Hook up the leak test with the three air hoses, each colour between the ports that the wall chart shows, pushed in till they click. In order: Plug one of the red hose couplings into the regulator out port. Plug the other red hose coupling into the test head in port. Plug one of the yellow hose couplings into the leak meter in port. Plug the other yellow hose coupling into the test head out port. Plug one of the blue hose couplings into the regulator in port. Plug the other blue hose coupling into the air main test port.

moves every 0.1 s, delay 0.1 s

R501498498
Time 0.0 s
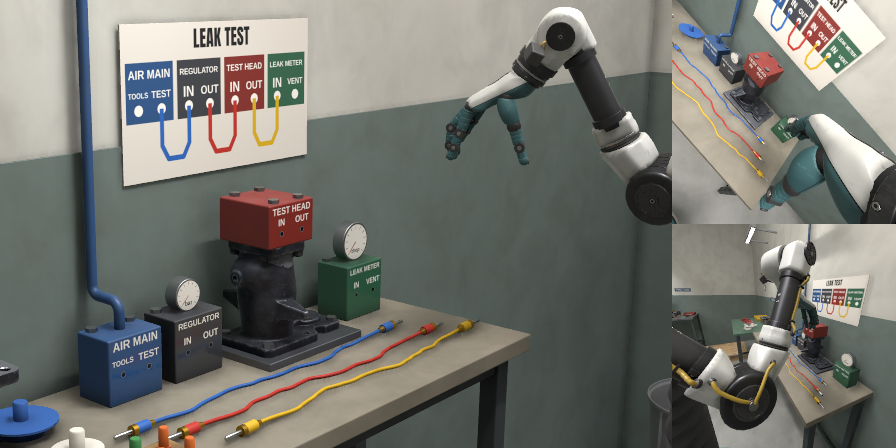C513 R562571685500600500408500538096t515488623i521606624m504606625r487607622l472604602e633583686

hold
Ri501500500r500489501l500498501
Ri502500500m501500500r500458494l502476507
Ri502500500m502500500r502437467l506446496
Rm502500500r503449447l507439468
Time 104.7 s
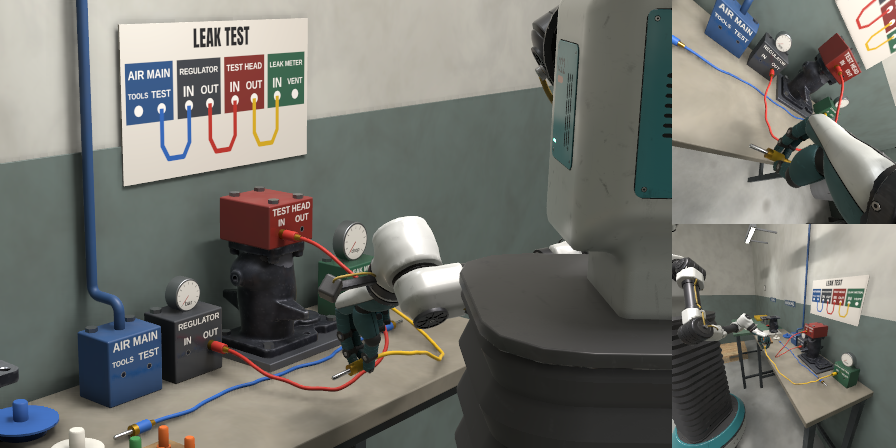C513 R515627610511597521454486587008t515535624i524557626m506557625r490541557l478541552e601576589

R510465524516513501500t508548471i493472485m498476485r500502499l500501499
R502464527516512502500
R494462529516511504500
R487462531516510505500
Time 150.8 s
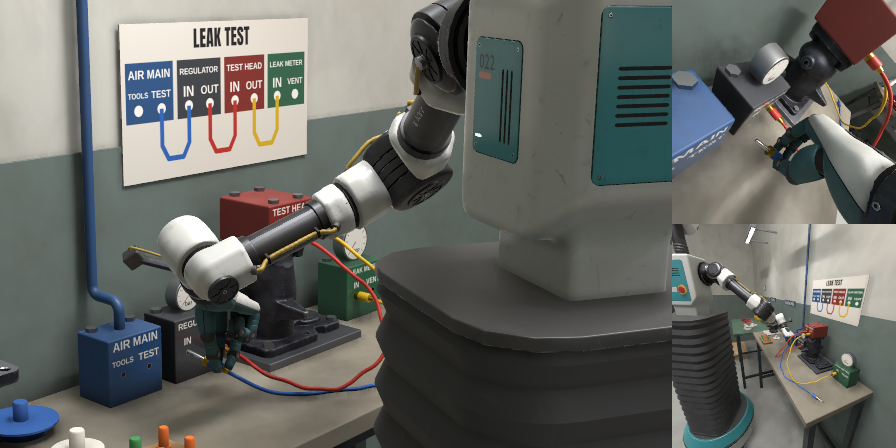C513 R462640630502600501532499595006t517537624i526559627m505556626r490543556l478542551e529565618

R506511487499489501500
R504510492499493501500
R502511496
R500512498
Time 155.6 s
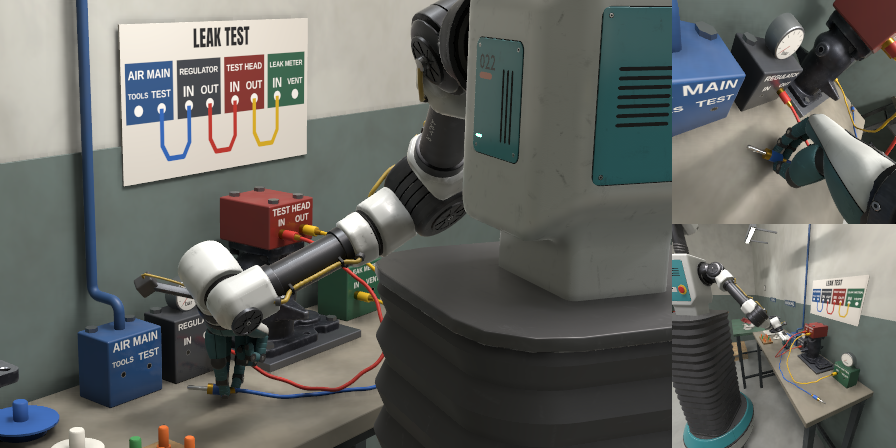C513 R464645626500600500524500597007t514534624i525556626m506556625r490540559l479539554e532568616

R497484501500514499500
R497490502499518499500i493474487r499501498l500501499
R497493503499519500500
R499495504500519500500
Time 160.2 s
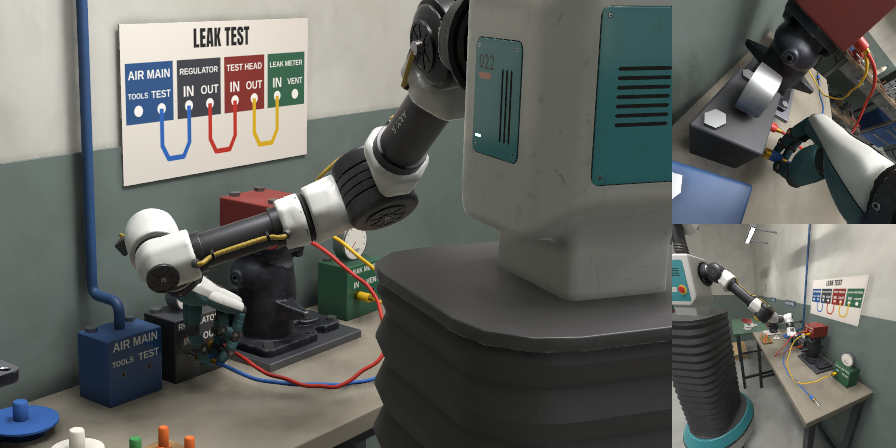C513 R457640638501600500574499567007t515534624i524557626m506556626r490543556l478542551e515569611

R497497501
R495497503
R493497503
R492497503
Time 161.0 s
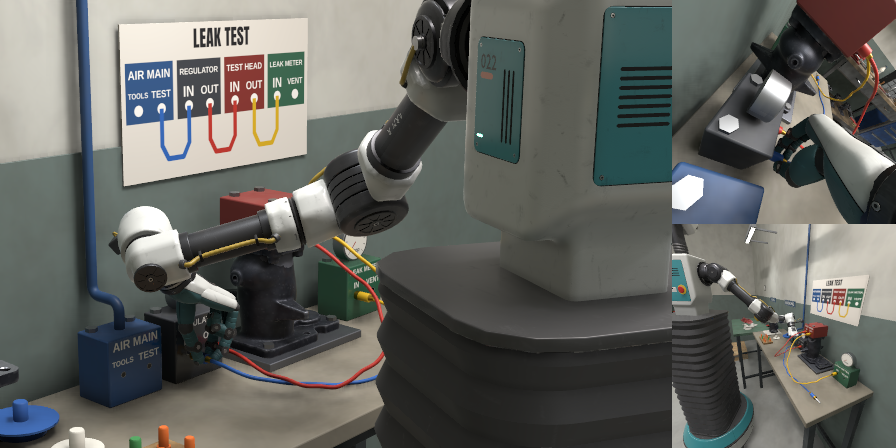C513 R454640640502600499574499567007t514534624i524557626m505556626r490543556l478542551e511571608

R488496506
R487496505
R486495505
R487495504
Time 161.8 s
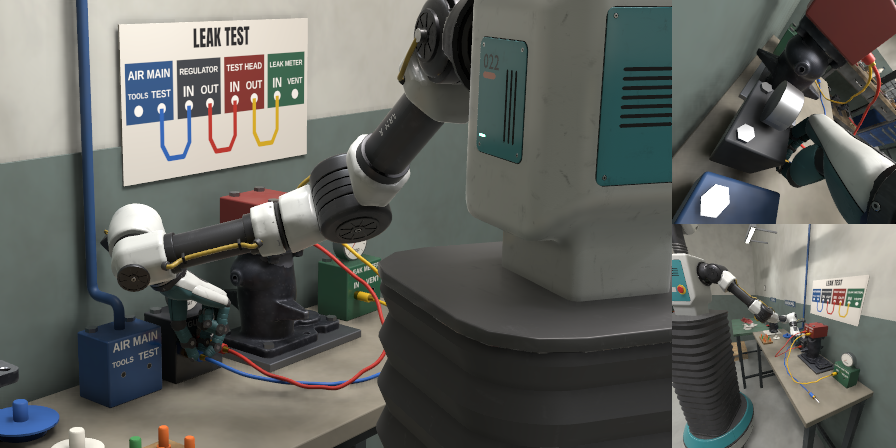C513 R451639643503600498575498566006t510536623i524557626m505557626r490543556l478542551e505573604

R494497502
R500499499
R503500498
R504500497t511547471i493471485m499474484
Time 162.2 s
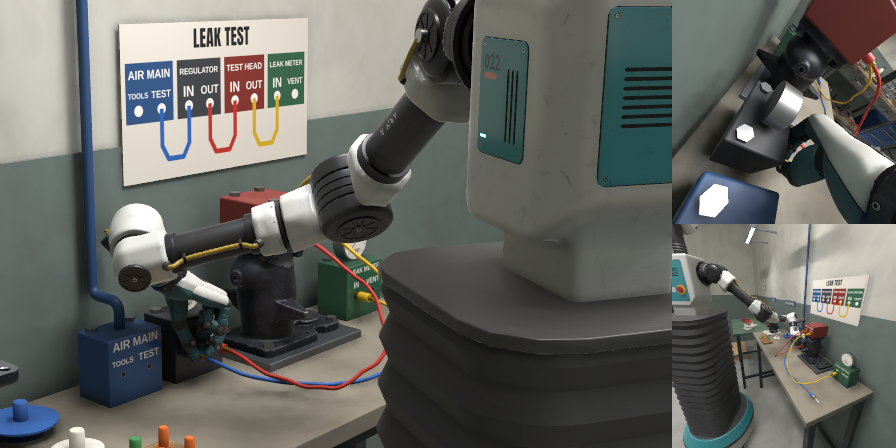C513 R452639642502600499574499567006t511536624i524557627m505556626r490543556l478542551e508572606

R504500497
R503500497
hold
hold
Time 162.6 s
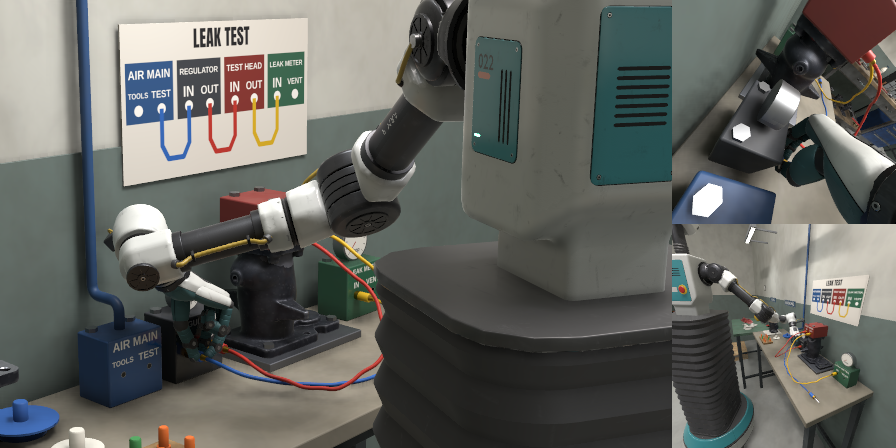C513 R452640642501600500574499567006t512535624i525556626m506556626r490543556l478542551e510571608

R501500498t509544475i493475488m498477486r500500501l500500501
R501500499t506524490i496490495m499492494r500499502
Rt504498499i500507499m500508499r500498505l501499504
Rt503488500i500514499m500514499r500498508l501498505
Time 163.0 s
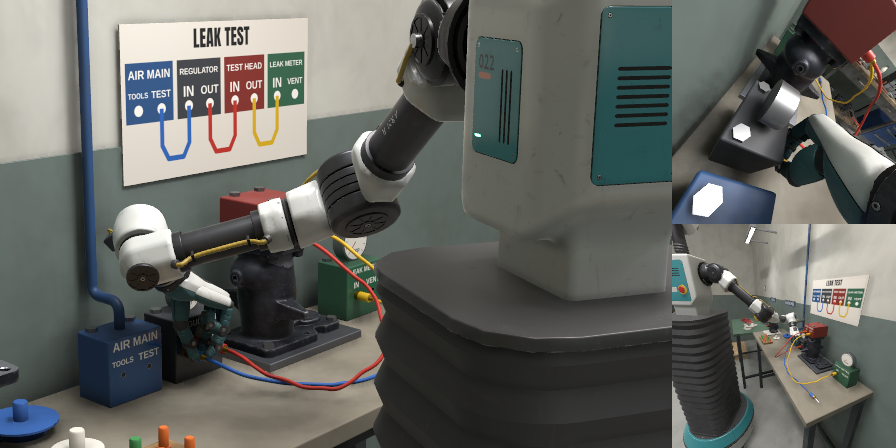C513 R452640642501600499574500567009t512535624i524559626m506558625r490542558l478542553e510571607

R502498499t503486500i499514499m500515500r500498507
R502495499t502487501i499509500m500509501
R502491498t500496500i499502500m500502500r500500502l500500502
R504487496t500501500i500499500m500499500
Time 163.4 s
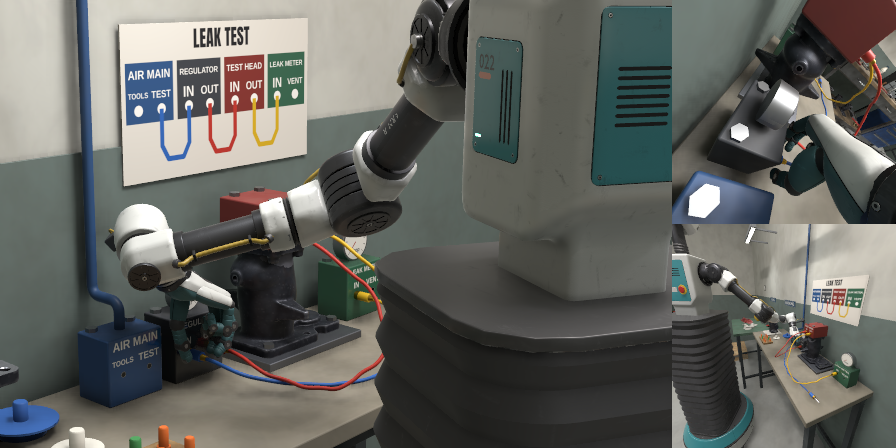C513 R452639642501600500574499567036t515521624i524572625m506572625r490540565l478540557e510570608

R507483493r500500501l500500502
R509480491499499500500
R508483489497494498500
R505488487495487495500l500499501
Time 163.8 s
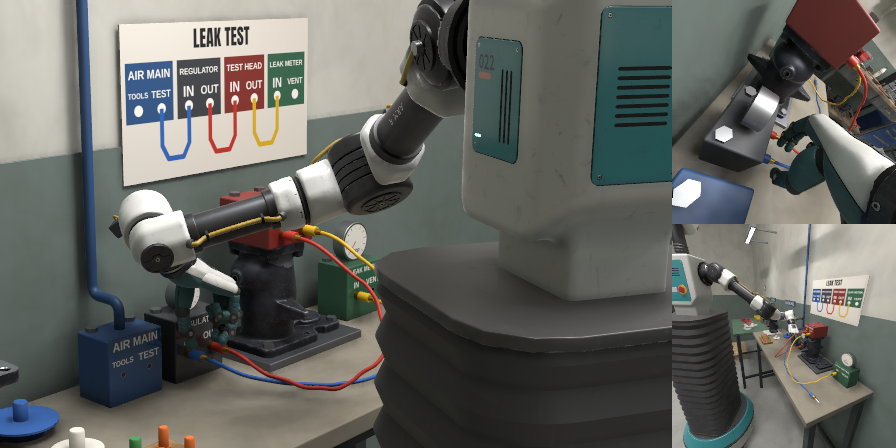C513 R455632639502600499572500569033t515523624i524571625m506571625r490540566l478540559e514563616

R503490482493478491500
R502490477490472489500l501499501
R503489474488469487500
R503489472486467487500
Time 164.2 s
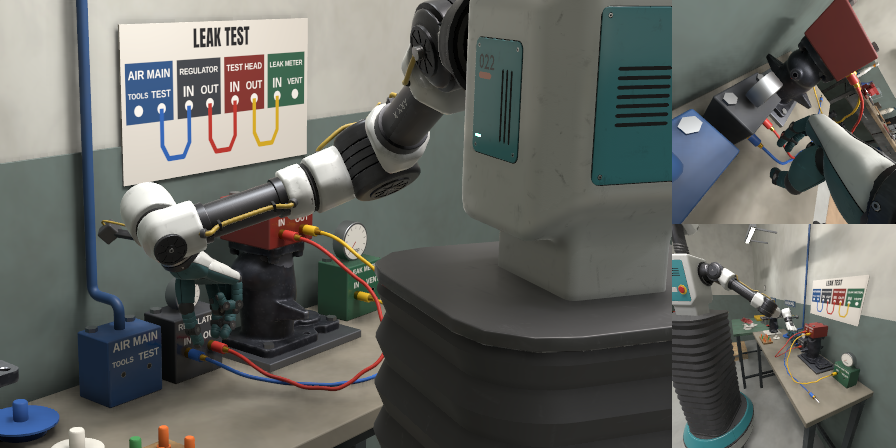C513 R457629631518598490544502590033t515523624i524571625m506571625r490540566l479539560e516560618

R503490472485467487500
R503491472484467487500
R502492472484467487500
R502493473483467488500
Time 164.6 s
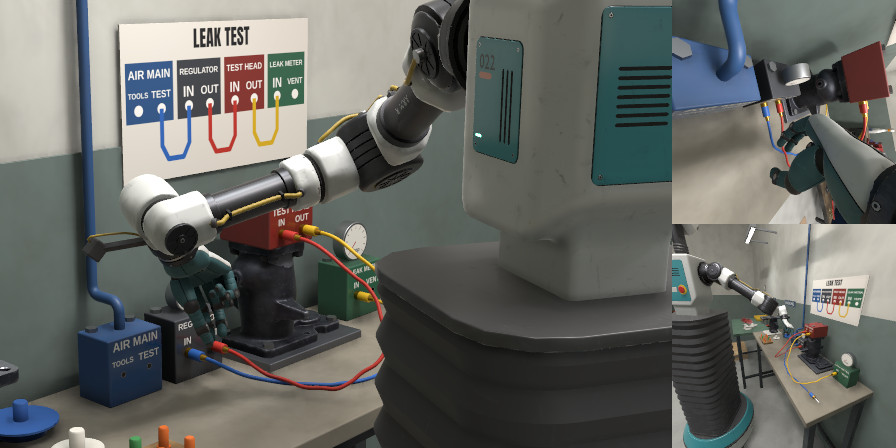C513 R459626620542589484502517598033t515523624i524571625m506571625r490540566l479539560e517558620

R502493472483467488500
R503493473482468488500
R504494472482468489500
R504494473482467490500
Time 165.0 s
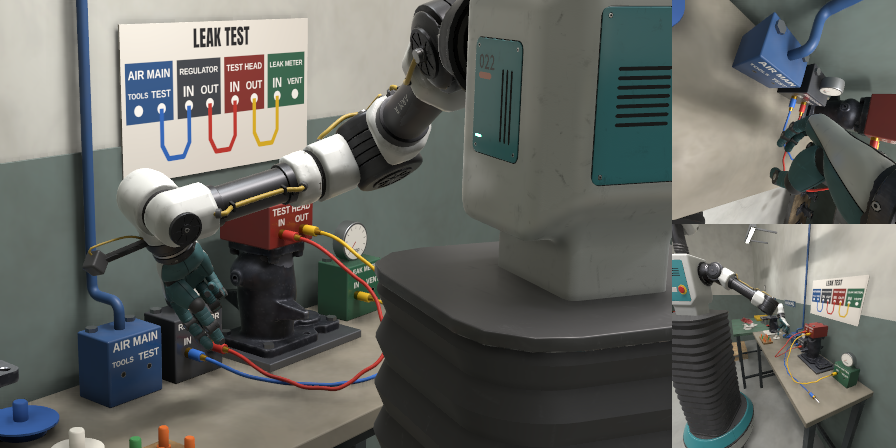C513 R461623610562577487465543583033t515523624i524571625m506571625r490540566l479539560e516557620

R505494474482467490500
R505494475482468490500
R506495474482467491500
R506495474481467492500
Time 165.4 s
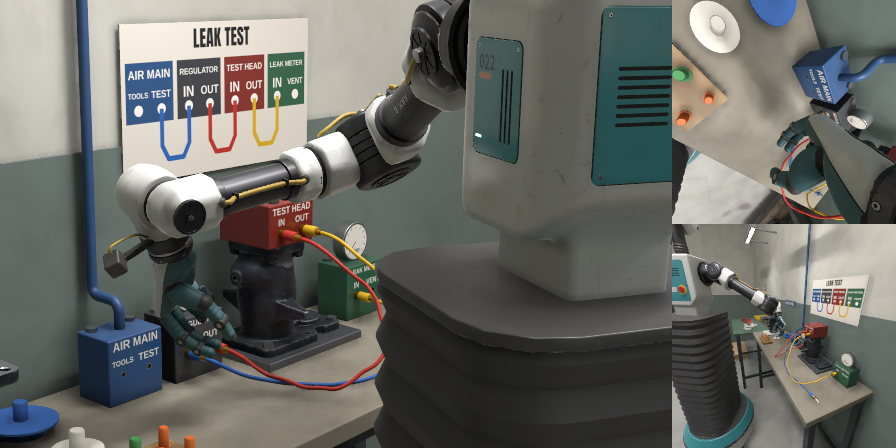C513 R464621600575566501442566548033t515523624i524571625m506571625r490540566l479539560e516558620

R507495475481467492500
R507494477482467493500
R507495477482467493500
R508495476481466494500
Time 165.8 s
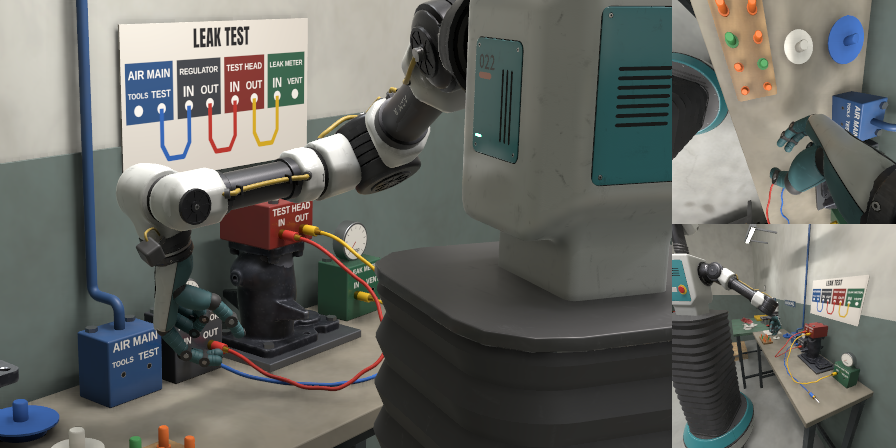C513 R467619592577561520438578501033t515523624i524571625m506571625r490540566l479539560e516559619

R509496477481466494500
R509495478481467495500
R509495479481467495500
R510495479481466496500
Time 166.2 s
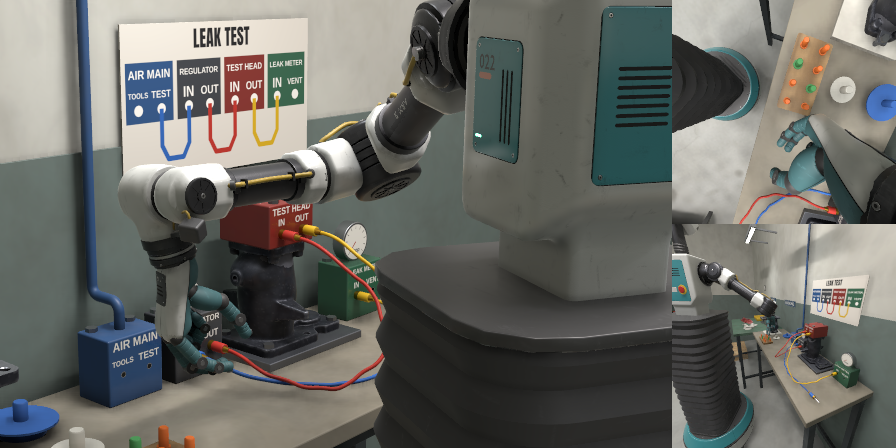C513 R470618584568563538455577454033t515523624i524571625m506571625r490540566l479539560e516561618

R510496480481467496500
R510496481481467497500
R510496481481467497500
R511496482481467498500
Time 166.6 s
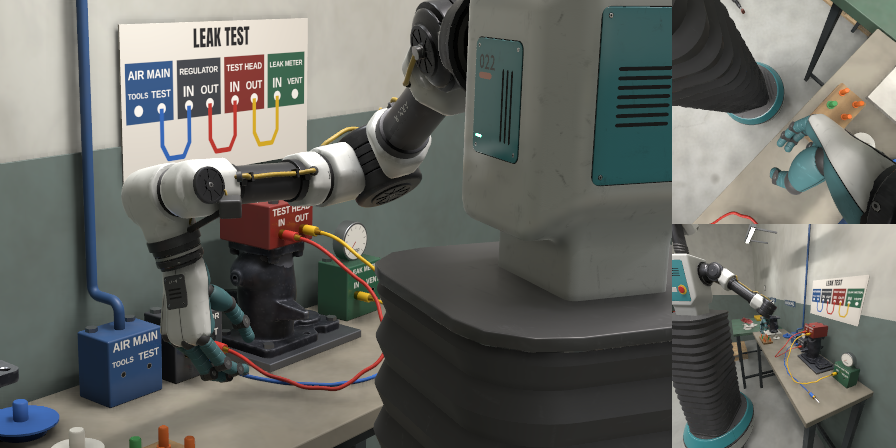C513 R474617577550572549488561422033t515523624i524571625m506571625r490540566l479539560e516563616

R511496482480467498500
R511496483479467498500
R511497483479467498500
R511497484480467499500
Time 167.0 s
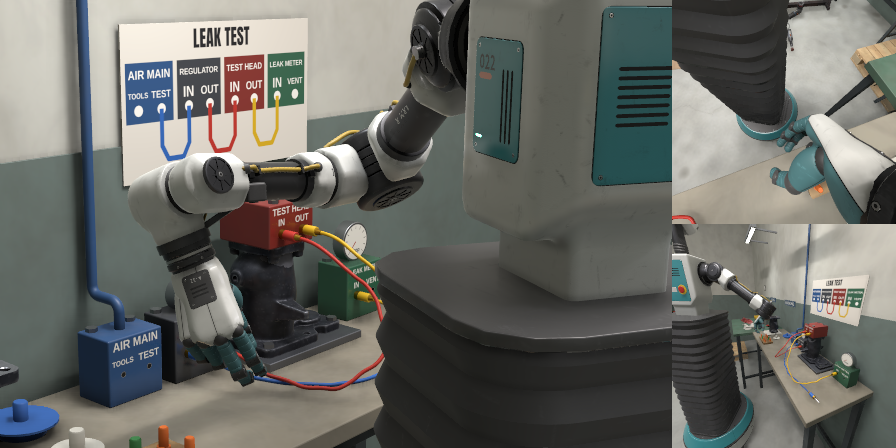C513 R477616571530584545528537412033t515523624i524571625m506571625r490540566l479539560e517564616

R512496484479468499500
R511496484479468500500
R512496485478468500500
R511496485478469500500
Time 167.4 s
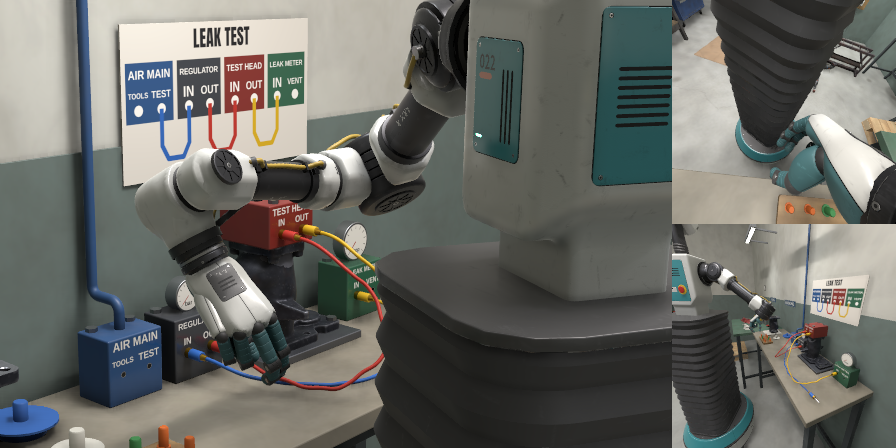C513 R481615564514595528566513426033t515523624i524571625m506571625r490540566l479539560e518566615

R510496487481473500500
R508497489484478500500
R506497492488484500500
R504498494492489500500
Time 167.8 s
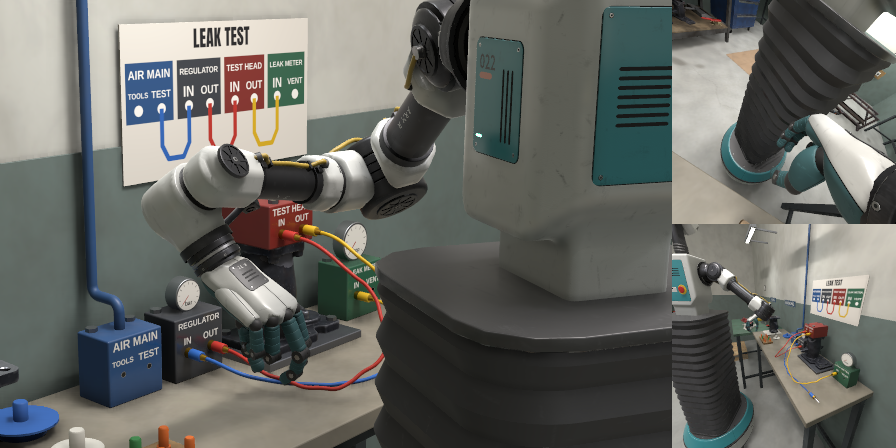C513 R485615559508599509586498449033t515523624i524571625m506571625r490540566l479539560e518566615

R502498497496495500500
hold
R500499499
hold
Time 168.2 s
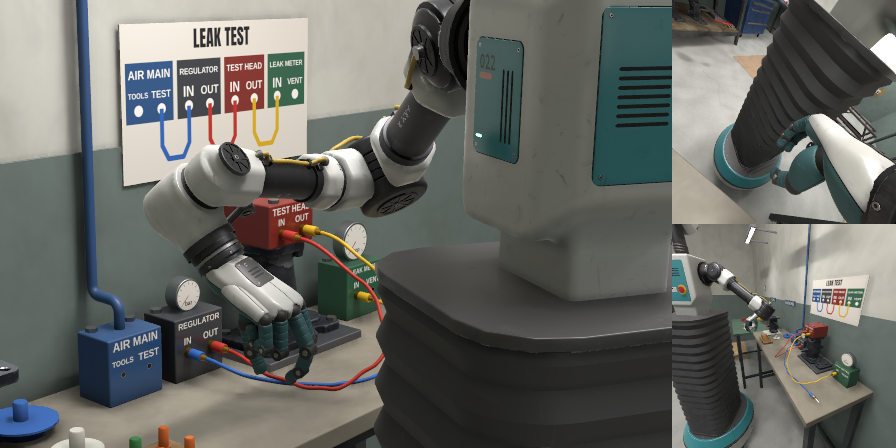C513 R485614559507600505588496453033t515523624i524571625m506571625r490540566l479539560e518566615

hold
B499499500
B497498499
B495495498
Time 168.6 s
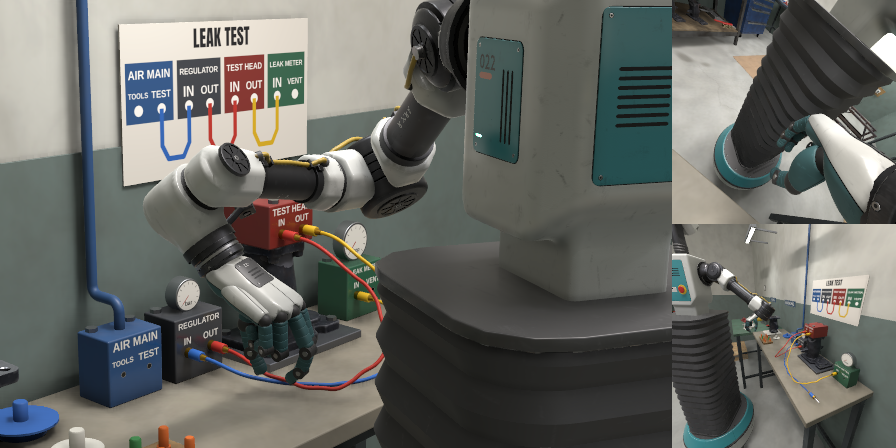C513 R485615559507600506588496453033t515523624i524571625m506571625r490540566l479539560e518566615

B492492498
B489489497
B485487496
B483484495
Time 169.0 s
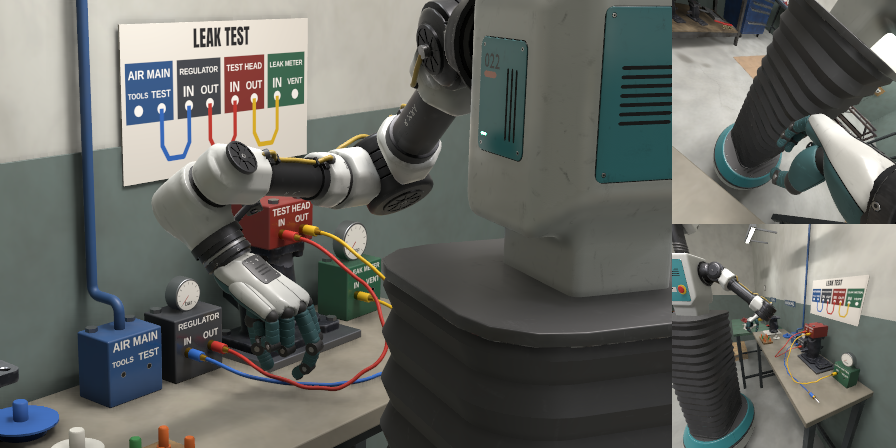C513 R488615565508600506588496452033t515523624i524571625m506571625r490540566l479539560e522566621

B480482494
B478480493
B476478493
B474475492
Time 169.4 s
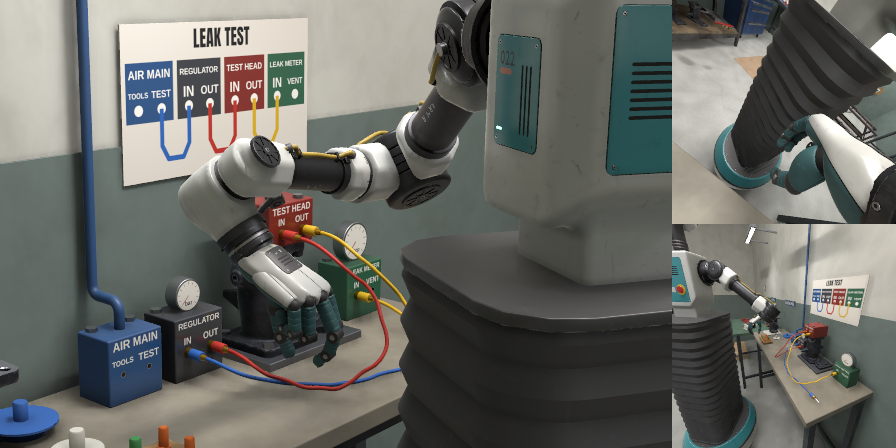C513 R495615577508600505587496451033t515523624i524571625m506571625r490540566l479539560e530566633

B472474492
B469472491
B468471491
B467470490
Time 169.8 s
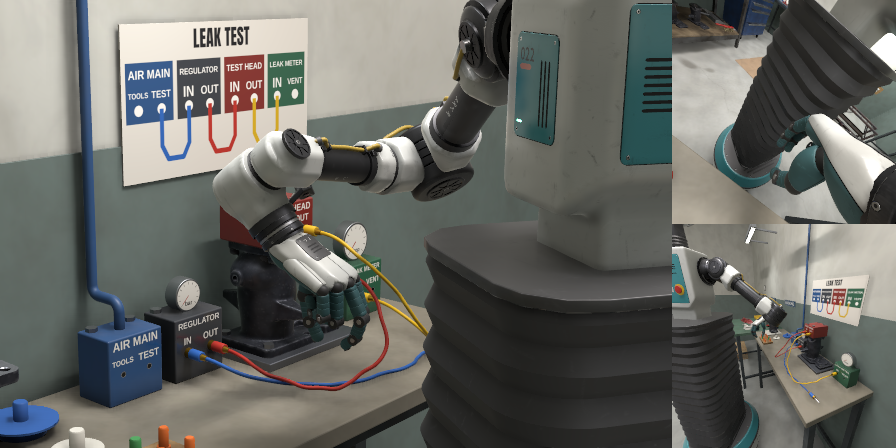C513 R504615594508600505586496448033t515523624i524571625m506571625r490540566l479539560e540566648

B466469490
B466469490
B465468490
B464467489
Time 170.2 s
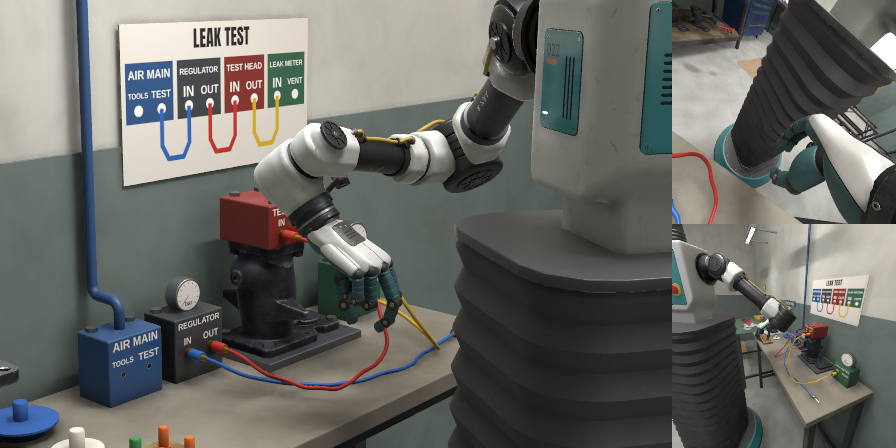C513 R516615613508600505584496446033t515523624i524571625m506571625r490540566l479539560e553566666

B464467490
B465468490
B466469490
B466469490
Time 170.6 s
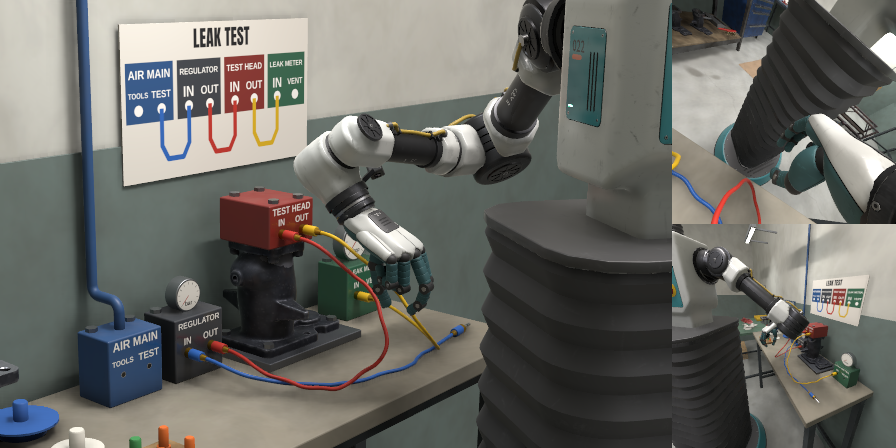C513 R529615632508600505582496443033t515523624i524571625m506571625r490540566l479539560e567566683

B467470490
B468470490
B470472491
B471474492
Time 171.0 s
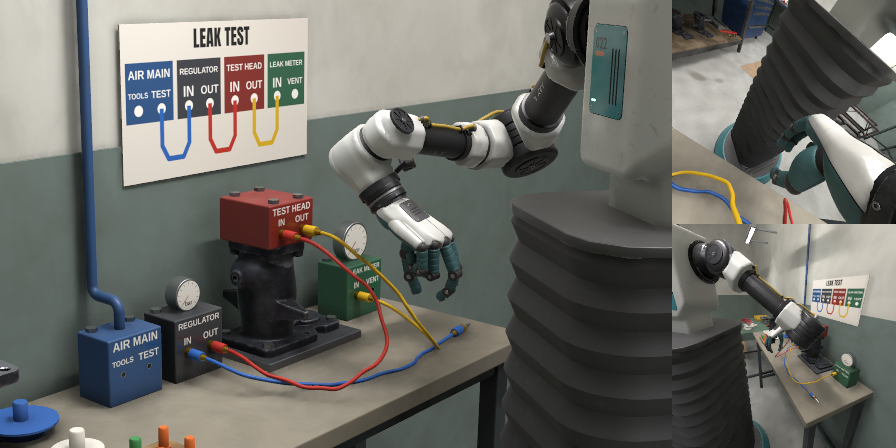C513 R540614649508600504581496441033t515523624i524571625m506571625r490540566l479539560e580566699

B473476492
B475477493
B478479494
B480481494
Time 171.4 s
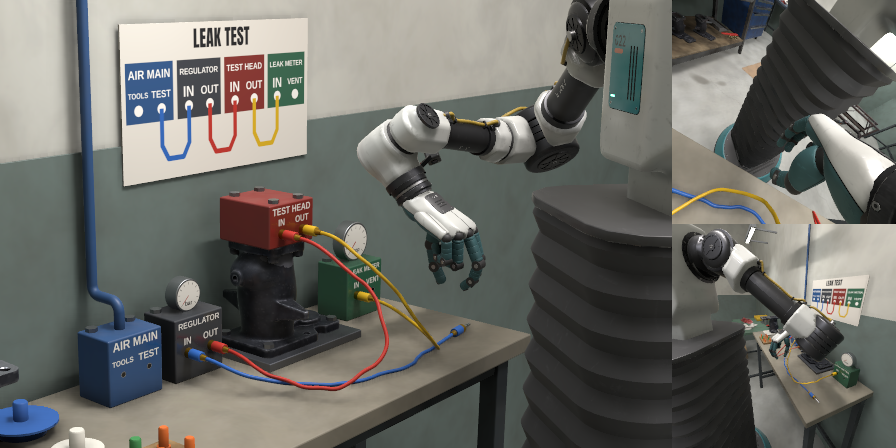C513 R550614662508600504580496440033t515523624i524571625m506571625r490540566l479539560e591566711

B483484494
B485487495
B488489497
B491492498
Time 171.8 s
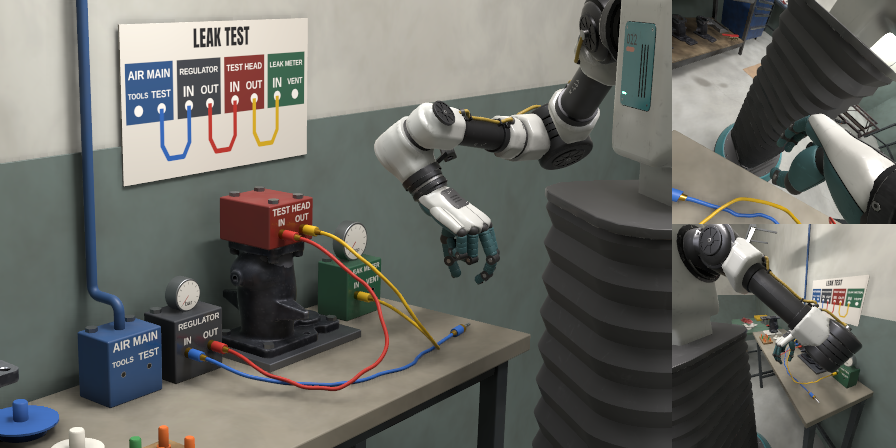C513 R556614670508600504579496438033t515523624i524571625m506571625r490540566l479539560e598566719

B494494498
hold
hold
hold
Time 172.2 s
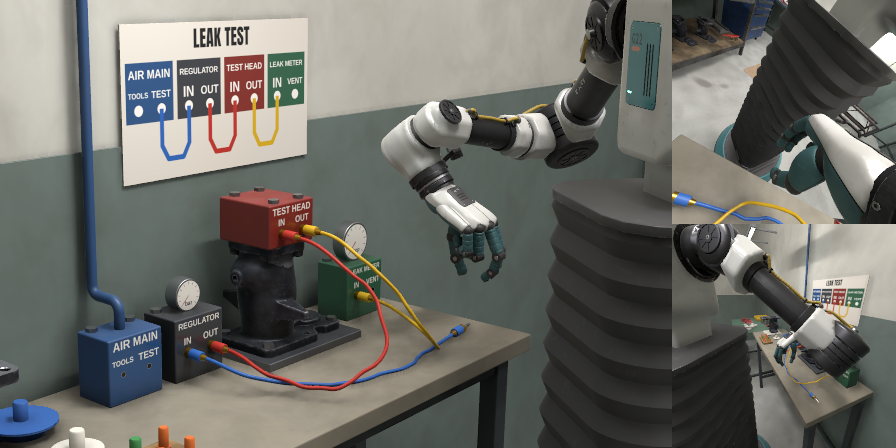C513 R557614672508600504578496438033t515523624i524571625m506571625r490540566l479539560e599567720

hold
hold
hold
R499506512
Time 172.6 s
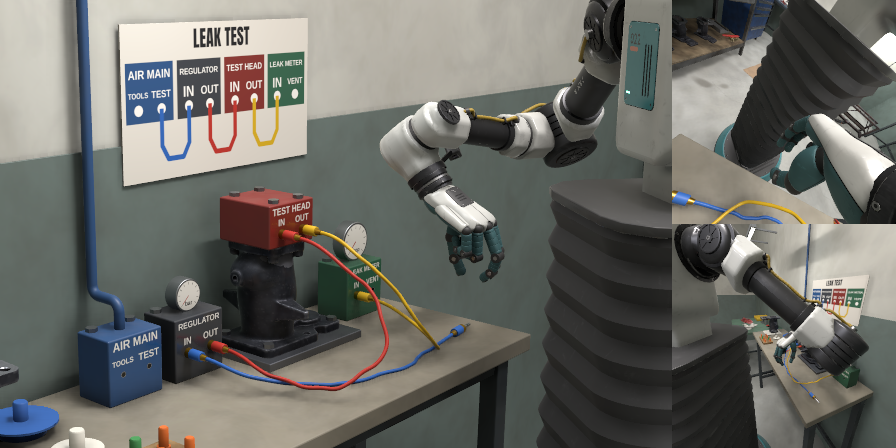C513 R557614671508600504578496438033t515523624i524571625m506571625r490540566l479539560e599566721

R497514526
R495524544499500501500
R495530554498500502500
R495534556498501504500
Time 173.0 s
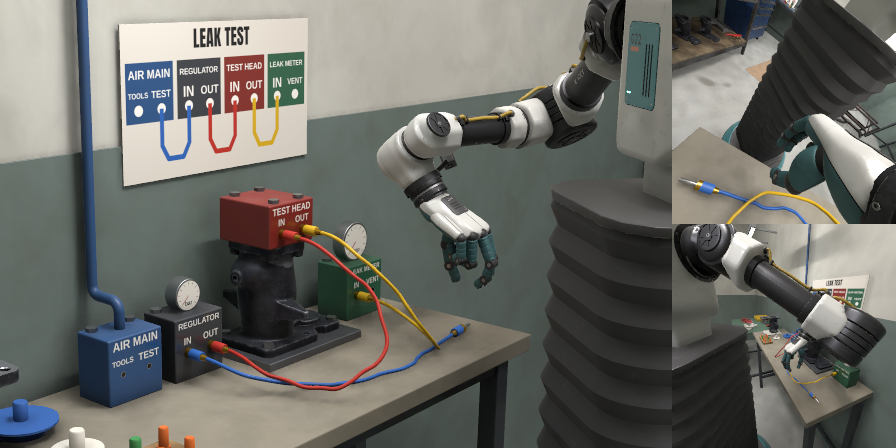C513 R555623687507600503578496438033t515523624i524571625m506571625r490540566l479539560e599555728

R496531546498502505500
R498524532499503505500
R499516520499502505500
R500508509500501503500
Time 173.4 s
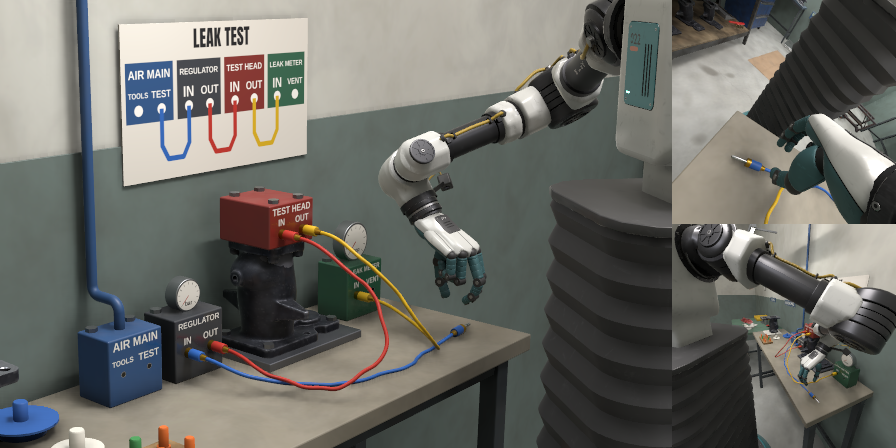C513 R554634702501600500576499436033t515523624i524571625m506571625r490540566l479539560e600550730

hold
R500499499
hold
hold
R500507499500501500500t500503500i500498500m500498500l500500499
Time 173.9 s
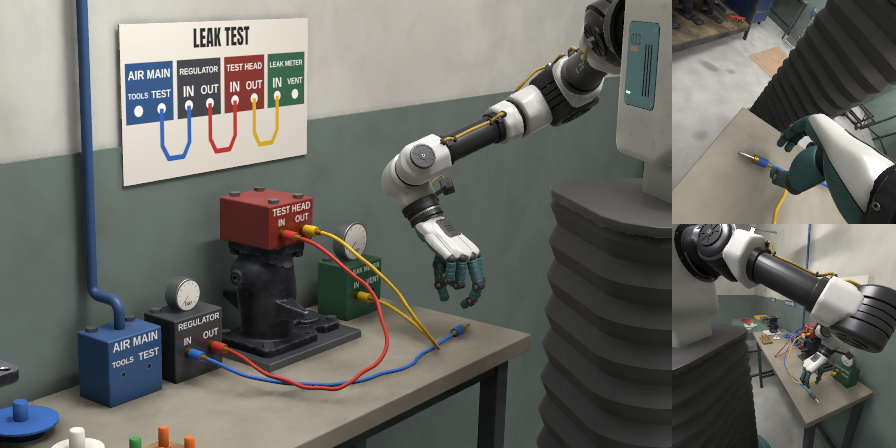C513 R554635703500600500576500435033t515523624i524571625m506571625r490540566l479539560e601550730

R500517499t501515497i499493499m500493498r500500498l500500498
R500526498500502500500t500507499i500497499m500497499r500500499l500500499
R500528498t499497501i500501501m500501501r500500501l500500501
R500525498i501504501l500500501
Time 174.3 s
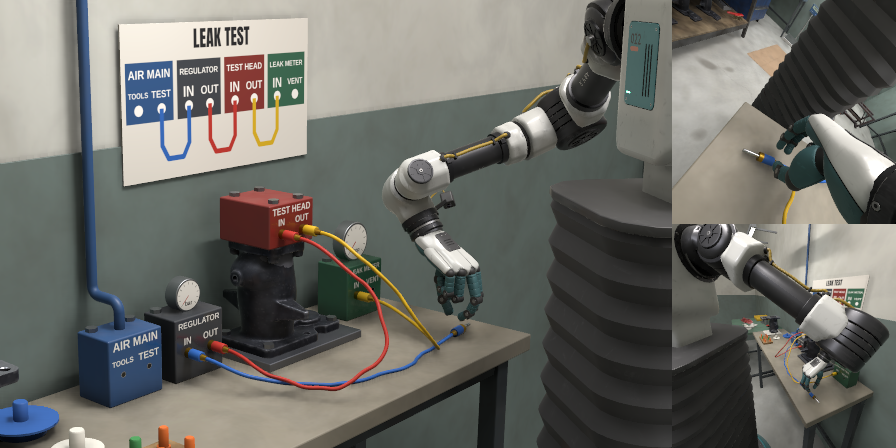C513 R554644702500600499575500434022t516531623i523567625m506567624r490540565l479539559e604563723

R500518499r500500501
R500510499m500501500
R500504499
R500501499
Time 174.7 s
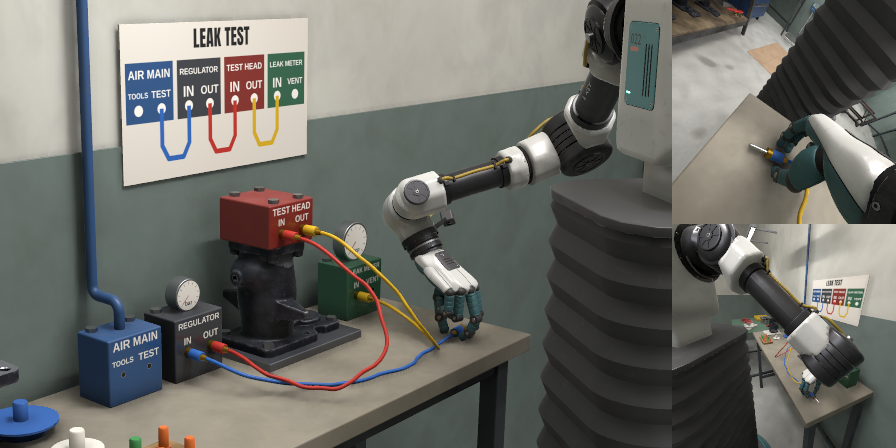C513 R554649702500600500575500434029t515525624i524570625m506569625r490540566l479539560e605569719

hold
Rt501499500
Ri499499500
hold
Rt500505500i500495500m500495500
hold
Ri500494500m500495500
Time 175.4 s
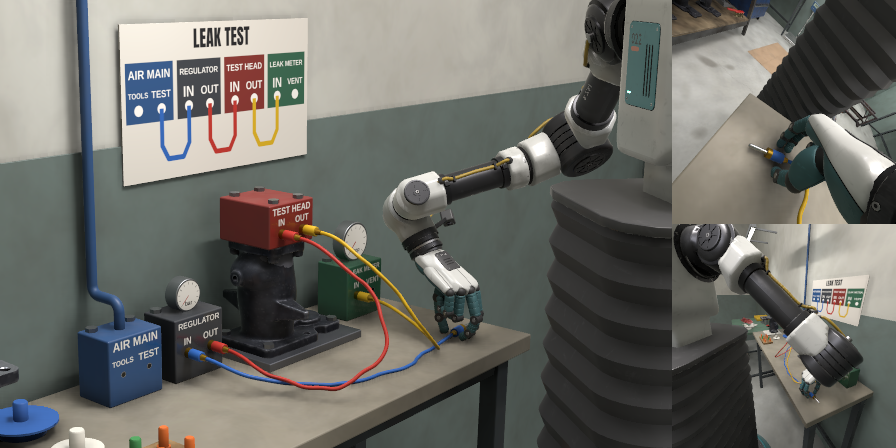C513 R554649702500600500575500434027t515526625i524568626m506567625r490540566l479539560e605569718

R500501499500501500500t500506500i500494500m500495500
Ri500494500m500495500
Rt500506500i500494500m500495500
Rt500506500i500493500m500495500
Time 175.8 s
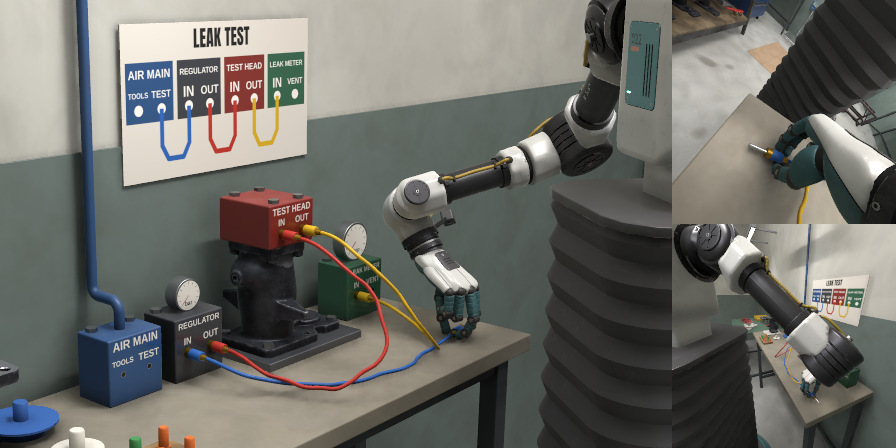C513 R554649702500600500575500433016t515530625i524562626m506560625r490540566l479539560e605569719

Rt500507500i500493500m500495500
Rt500503499i499493499m500499500
Rt502520493i498490496m500492496r500500499l500500499
Rt505538481i496482491m499484490r500500497l501500497
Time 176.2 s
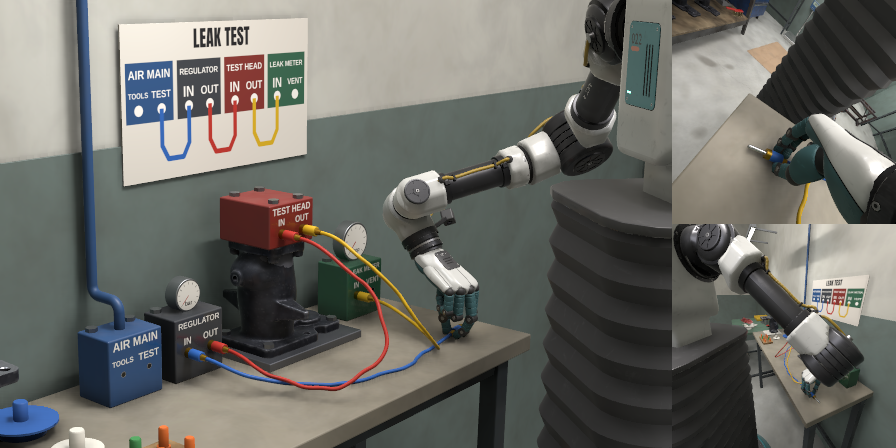C513 R554649702500600500575500433011t515531625i524557627m506558626r490540566l479539560e605569719

Rt508550469i494474486m498476485
Rt508548470m497477486r500500497l501501497
R500501499r500500497l501500497
Rt508547471r500500497
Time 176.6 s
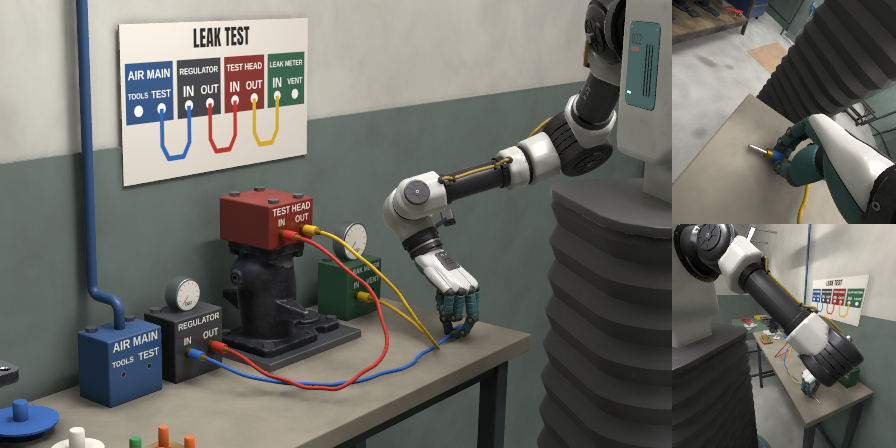C513 R554649702500600500575500433008t514535624i524557626m507557625r490540563l479539556e605569719

Ri494474487r500500497l500500498
hold
Rt508548471m498476486r500501497l500501498
hold
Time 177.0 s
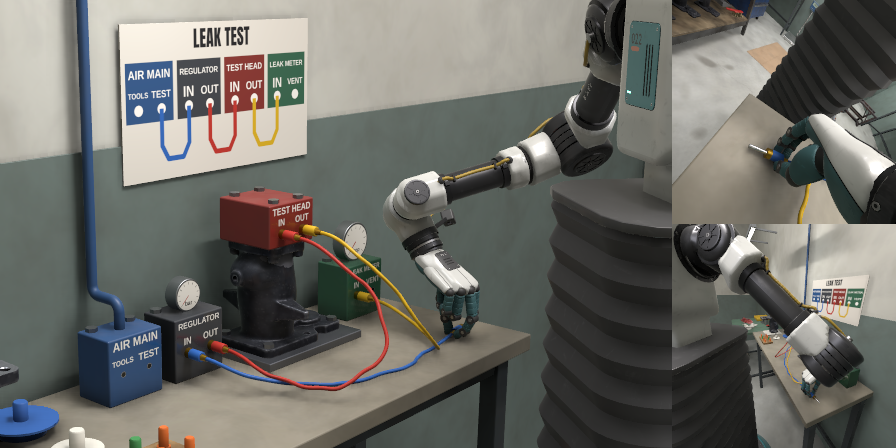C513 R554649702500600500575500434008t514535624i525557626m507557625r490540559l479539554e605569719

hold
R500492499r499501499l500501499
R501484497
R507481487503505500500
